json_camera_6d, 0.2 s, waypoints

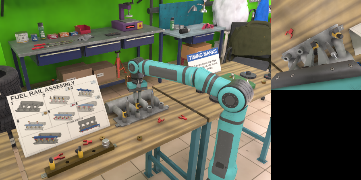R 12 63 1435, 1 90 44, -95 15 -28, 13. Base. Camera 816, -2 -90 -44
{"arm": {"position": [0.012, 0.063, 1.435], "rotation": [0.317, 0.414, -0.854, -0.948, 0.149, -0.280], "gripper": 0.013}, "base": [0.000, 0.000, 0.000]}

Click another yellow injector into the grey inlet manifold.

{"arm": {"position": [0.012, 0.068, 1.437], "rotation": [0.318, 0.413, -0.853, -0.948, 0.149, -0.282], "gripper": 0.000}, "base": [0.000, 0.000, 0.000]}
